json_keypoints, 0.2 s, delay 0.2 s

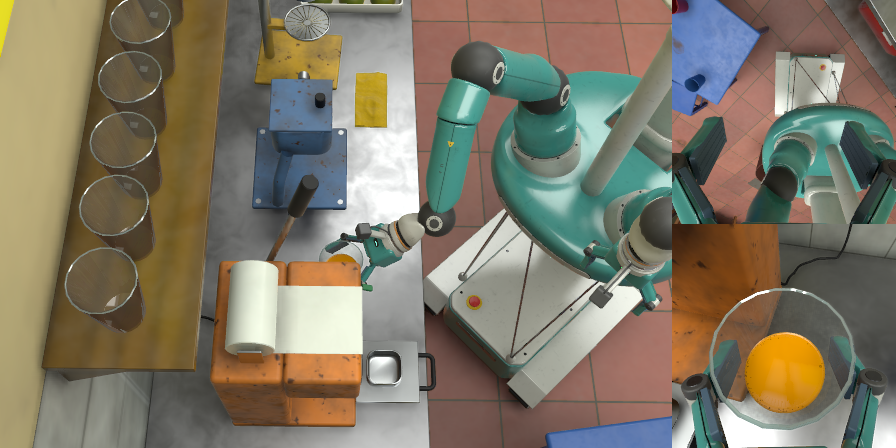R 650 -207 170, 75 -38 -54, -45 -89 0, 77. L 415 197 439, 0 0 -100, 0 -100 0, 96. Camera 1063 238 1621, -30 -32 -90, -74 67 0
{"right": {"points": [559.9, -161.2, 234.6, 671.8, -163.3, 169.6, 628.4, -249.9, 169.9]}, "left": {"points": [414.8, 197.6, 559.1, 414.7, 139.5, 439.1, 414.7, 255.5, 439.1]}}

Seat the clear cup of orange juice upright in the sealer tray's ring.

{"right": {"points": [560.4, -70.2, 234.3, 671.2, -58.9, 169.1, 639.9, -148.5, 169.6]}, "left": {"points": [414.5, 197.7, 559.1, 414.6, 139.6, 439.2, 414.6, 255.6, 439.0]}}
